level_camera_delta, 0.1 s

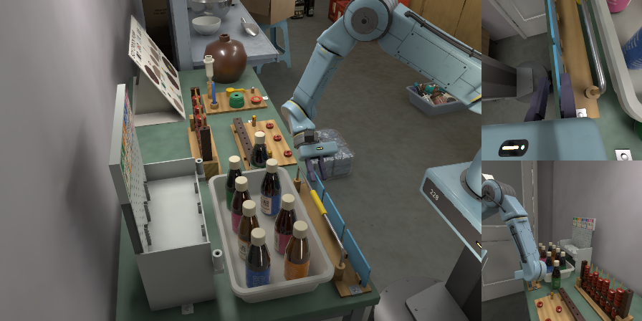R 184 661 783, 17 57 -80, -98 0 -20, 20. Base. Camera 726, -1 61 79, 100 2 0

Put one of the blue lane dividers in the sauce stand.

R500500500500500500480 B500500500
